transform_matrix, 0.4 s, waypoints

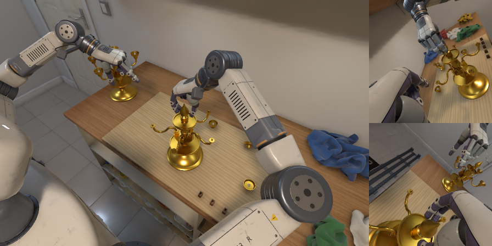R 519 -2 1135, 0 0 -100, -9 100 0, 36, tips 15 21 124, 24 72 125, 6 72 125, -10 41 66, -22 39 59. L 494 251 1165, 12 -25 -96, -38 88 -28, 64, tips 15 8 124, 15 -99 126, 6 -43 74, -10 -40 66, -22 -39 59. Base. Camera 131 -288 1603, 54 40 -74, 59 -81 -1
right matrix: -0.996 -0.095 0.001 0.519 -0.095 0.996 -0.001 -0.002 -0.001 -0.001 -1.000 1.135; gripper: 0.036; thumb: 0.015 0.021 0.124; index: 0.024 0.072 0.125; middle: 0.006 0.072 0.125; ring: -0.010 0.041 0.066; little: -0.022 0.039 0.059
left matrix: -0.917 -0.383 0.115 0.494 -0.400 0.881 -0.255 0.251 -0.004 -0.280 -0.960 1.165; gripper: 0.064; thumb: 0.015 0.008 0.124; index: 0.015 -0.099 0.126; middle: 0.006 -0.043 0.074; ring: -0.010 -0.040 0.066; little: -0.022 -0.039 0.059
base: 0.000 0.000 0.000

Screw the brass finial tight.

right matrix: -0.818 -0.575 -0.004 0.518 -0.575 0.818 0.000 0.000 0.003 0.002 -1.000 1.135; gripper: 0.035; thumb: 0.016 0.022 0.124; ring: -0.010 0.041 0.065; little: -0.021 0.039 0.059
left matrix: -0.917 -0.382 0.116 0.493 -0.400 0.880 -0.256 0.252 -0.004 -0.281 -0.960 1.165; index: 0.015 -0.101 0.125; little: -0.021 -0.039 0.059
